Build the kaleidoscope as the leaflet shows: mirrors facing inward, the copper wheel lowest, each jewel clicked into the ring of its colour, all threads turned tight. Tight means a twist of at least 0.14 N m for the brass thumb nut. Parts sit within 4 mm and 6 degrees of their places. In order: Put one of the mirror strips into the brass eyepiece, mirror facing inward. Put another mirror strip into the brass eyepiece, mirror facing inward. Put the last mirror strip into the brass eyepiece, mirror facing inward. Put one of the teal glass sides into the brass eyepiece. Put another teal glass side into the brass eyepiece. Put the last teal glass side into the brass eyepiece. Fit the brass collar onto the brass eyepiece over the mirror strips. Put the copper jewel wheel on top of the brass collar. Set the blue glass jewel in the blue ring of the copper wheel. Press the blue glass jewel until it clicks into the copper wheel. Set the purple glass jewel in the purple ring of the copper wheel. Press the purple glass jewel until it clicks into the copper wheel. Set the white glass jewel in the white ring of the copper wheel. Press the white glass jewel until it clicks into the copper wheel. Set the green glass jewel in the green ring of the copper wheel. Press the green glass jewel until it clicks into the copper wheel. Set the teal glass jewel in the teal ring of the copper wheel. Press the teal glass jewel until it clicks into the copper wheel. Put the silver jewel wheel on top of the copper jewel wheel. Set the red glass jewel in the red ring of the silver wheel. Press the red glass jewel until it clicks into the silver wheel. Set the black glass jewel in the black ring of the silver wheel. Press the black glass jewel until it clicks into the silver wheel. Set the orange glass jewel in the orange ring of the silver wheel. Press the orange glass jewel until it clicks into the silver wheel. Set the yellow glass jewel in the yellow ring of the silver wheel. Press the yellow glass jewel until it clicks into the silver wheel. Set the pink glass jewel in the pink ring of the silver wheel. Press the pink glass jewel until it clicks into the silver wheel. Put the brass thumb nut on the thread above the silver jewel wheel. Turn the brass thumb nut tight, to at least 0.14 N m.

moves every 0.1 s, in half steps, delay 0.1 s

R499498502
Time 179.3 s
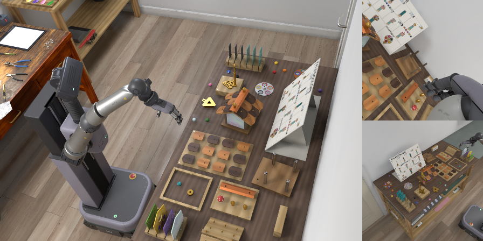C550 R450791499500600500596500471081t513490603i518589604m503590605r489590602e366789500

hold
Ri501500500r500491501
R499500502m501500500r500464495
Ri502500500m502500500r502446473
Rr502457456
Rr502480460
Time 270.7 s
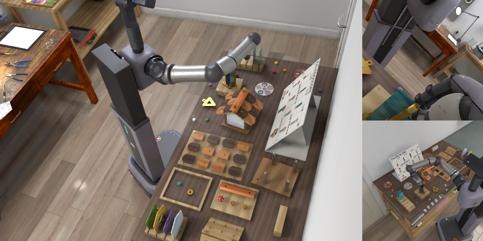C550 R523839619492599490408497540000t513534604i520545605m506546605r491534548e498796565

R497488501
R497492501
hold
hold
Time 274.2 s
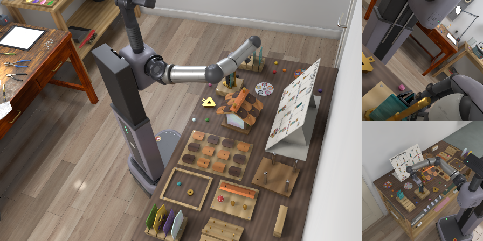C550 R523843619492599491409496540006t513531605i520549605m506549605r491535548e498797564

Rm499504500r500499505
hold
Rr500500504
hold
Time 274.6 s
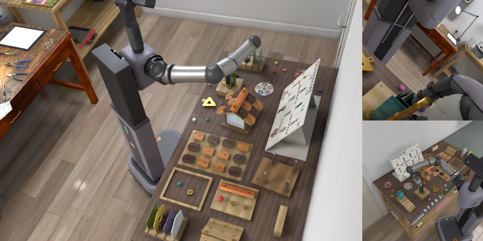C550 R523843619492599491409496540014t513526605i520552605m505553605r492533553e498797564

Rr500500502
R499494502
R498470504500506500500
R500442511500514500500
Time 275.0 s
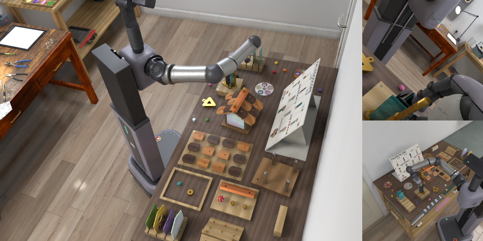C550 R523842619491599491409496541014t513526605i520552605m505553605r492533555e498797564

R503432532501538498500
R507438553501562498500
R511454570502580496500
R511466575502588496500
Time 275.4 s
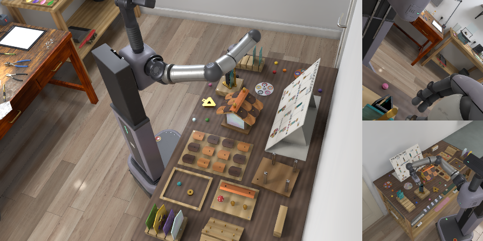C550 R524832625491599493421497561014t513526605i520552605m505553605r492533555e497794564

R513476571502592496500
R514482567502592496500
R518482563502592496500e488498477
R521484557502590496500
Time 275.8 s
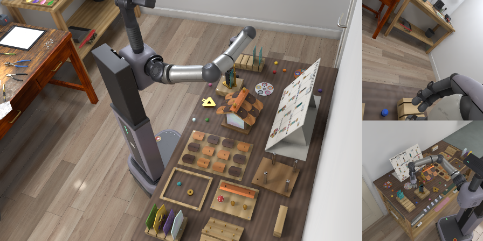C550 R527828638491600499470498595014t513526605i520552605m505553605r492533555e495792560

R523484552502586496500
R526484544502582496500
R529486539500576496500
R530486535499574497500
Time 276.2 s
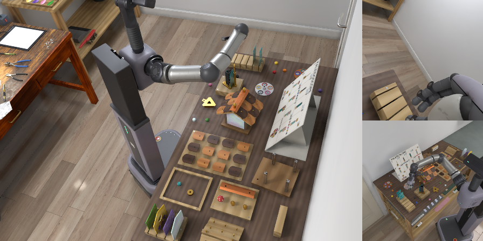C550 R532826646494600503518498598014t513526605i520552605m505553605r492533555e493789560

R532486532499572497500
R534486528499572497500
R537488525499572497500e491452535
R541488522499574497500e491450546
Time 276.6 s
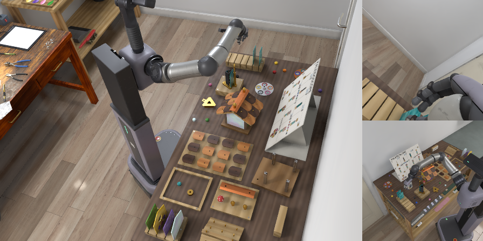C550 R538824651497600504557499582014t513526605i520552605m505553605r492533555e492781564

R543488521499576497500e490448557
R548490521496580498500e490446572
R549500522496584498500
R554512521496588498500
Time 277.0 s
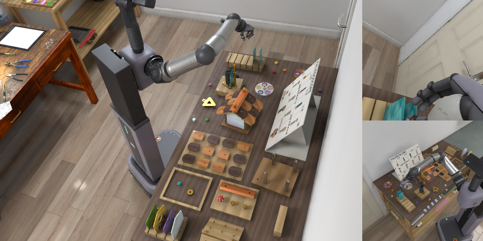C550 R546822654499600503584499554014t513526605i520552605m505553605r492533555e491774572

R550530520496590498500
R545546517496590498500
R533558514498586499500e505510609
R521562511498578499500e508524597
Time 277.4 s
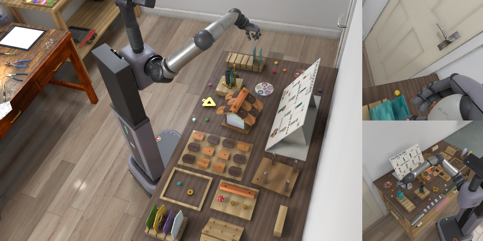C550 R554828657500600501600500504014t513526605i520552605m505553605r492533555e490769590

R510560507498564499500
R503556503498552499500
R499538502498534499500
hold
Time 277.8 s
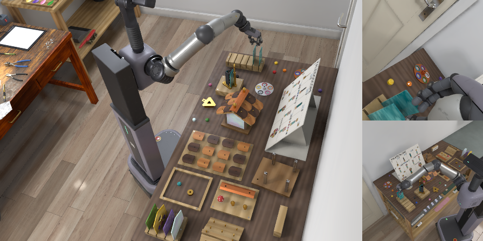C550 R557839658500600500594500465014t513526605i520552605m505553605r492533555e491774607

hold
hold
R496516500
R496532500
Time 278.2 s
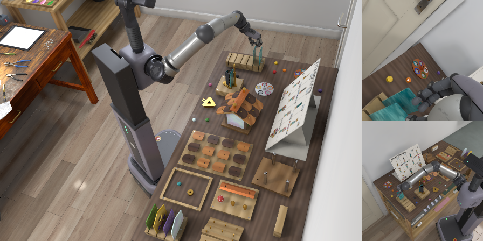C550 R557841658500600500593500463014t513526605i520552605m505553605r492533555e491774608

R496540500
R497532501
R497518501
hold
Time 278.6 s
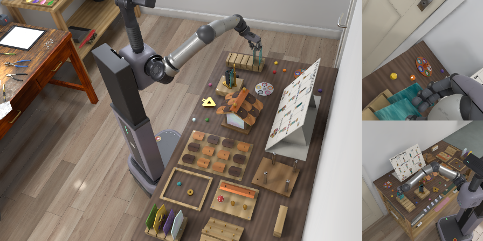C550 R557847658500600500593500463014t513526605i520552605m505553605r492533555e492776609

hold
hold
Rt500505500i500495500m500496500
Rt500506500m500495500
Rt500506500i500494500
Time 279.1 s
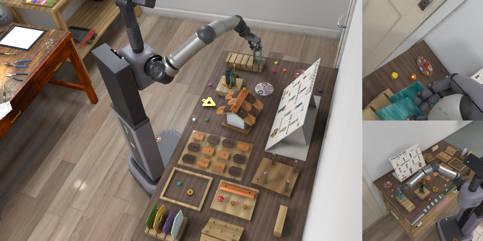C550 R557847658500600500593500463010t513528605i520550606m505551605r492533555e492776609

Rt500506500i500494500m500495500
Rt500505500i500494500m500495500
Rm500495500
R497500501t500504499m500499500
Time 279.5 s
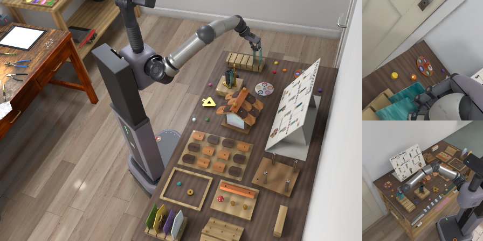C550 R557847658500600500593500463000t513532606i521545606m505545606r492533555e492776609

R497500501t500509497i499495498m500498498r500500499
Rt501513495i498494497m500497497r500500498
Rt501514494i498493497m500496497r500500497
R497496501t501513495
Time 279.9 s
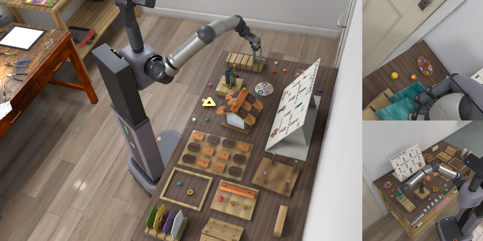C550 R557847658500600500593500463000t513534605i521545606m506545605r492533554e492776609

R497476501r500500498
R497452501r500500498
R497432501e491482485
R496428500r500500498
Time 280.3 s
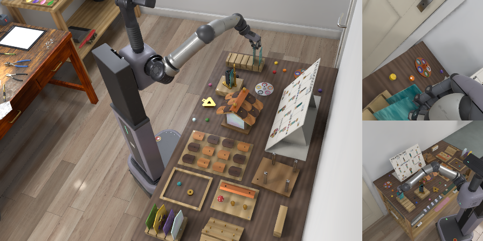C550 R557843658500600500593500463000t513534605i521545606m506546605r492534551e491775609

R496448500
Rr500501498
hold
hold
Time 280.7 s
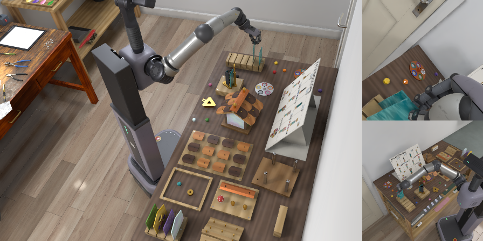C550 R556835658500600500593500463000t513534605i521544606m506546605r492534549e490773607

Rt502512496m499494498r500501499
hold
R487490490500508500500
R470474474500520500500
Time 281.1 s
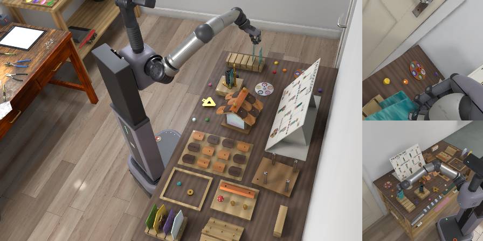C550 R556835658500600500592500462000t513534605i521544606m506546605r491535548e490772607

R447468453501540498500m499495497r500501499
R423476431499560497500
R406492420498576499500e470458474
R403502414496586498500e475466478
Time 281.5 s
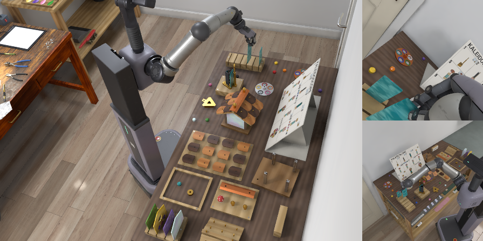C550 R545831648501600500577499436000t513534605i521544606m505546605r491536547e485765603

R404508414496590498500e479474478
R406510415496590498500e481478479
R407510418496584500500e481480474
R412510422497576501500e483480469
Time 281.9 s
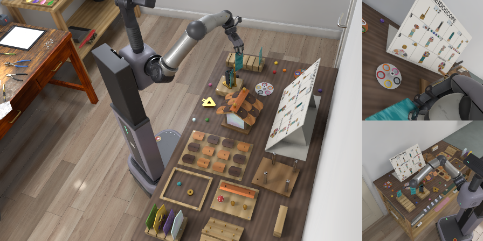C550 R532833635501600499541498409000t513534605i521544606m505546605r491536547e482762600

R421512431497562501500e484482467
R434514442497548501500e488486468
R450512459497532501500e491492476
R470508478t503513495
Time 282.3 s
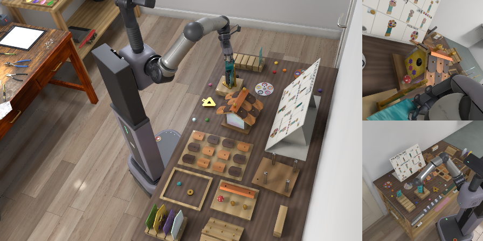C550 R519835624500600497507497400000t513534605i521544606m505546605r491536547e479758594

hold
hold
hold
hold
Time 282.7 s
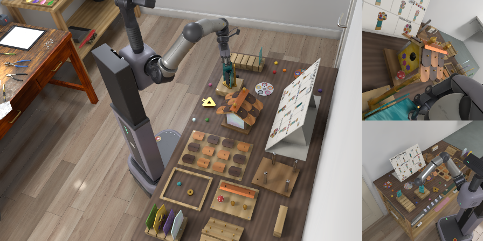C550 R517836622500600497502497400000t513534605i521544606m505546605r491536547e479758593

hold
Ri498494498r500499500
hold
hold
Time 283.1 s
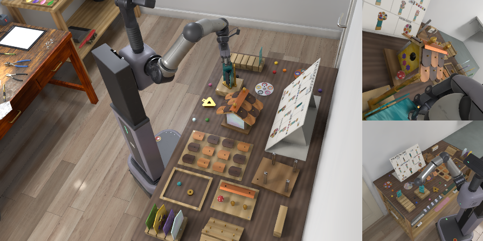C550 R517836622500600497502497400000t513534605i521545606m505546605r491535547e479758593

Ri498493497r500499501
hold
Rr500499501
hold
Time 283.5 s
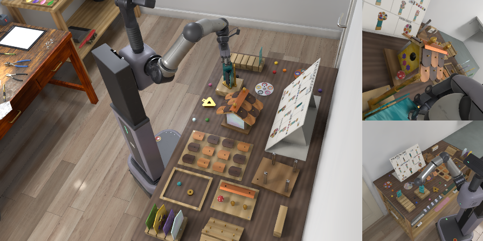C550 R517836622500600497503497400000t513534605i521545606m505546605r492534548e479758593

hold
hold
R498498499500498500500
R499500497500496500500
R499502497500492500500
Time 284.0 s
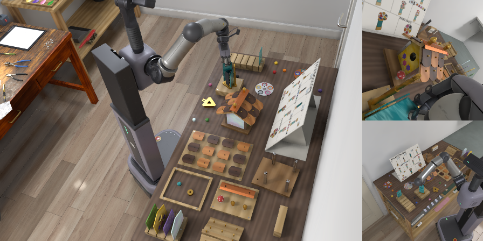C550 R517836622500600497503497400000t513534605i521545606m505546605r492534548e479758593

R499504497498492499500
R499504497498492499500
R498506499
R498506499
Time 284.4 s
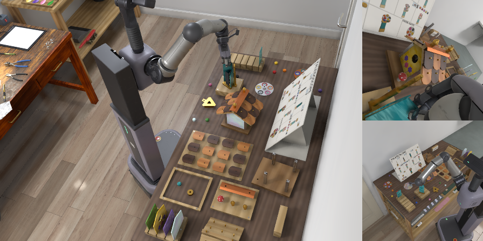C550 R517837621500600496508496400000t513534605i521545606m505546605r492534548e479758592

hold
R499504502
R499504502
R499506502
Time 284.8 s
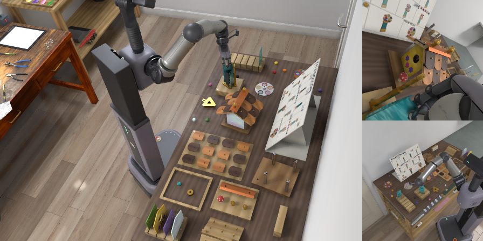C550 R517838621500600496508496400000t513534605i521545606m505546605r492534548e479758593

R497498501
hold
hold
hold
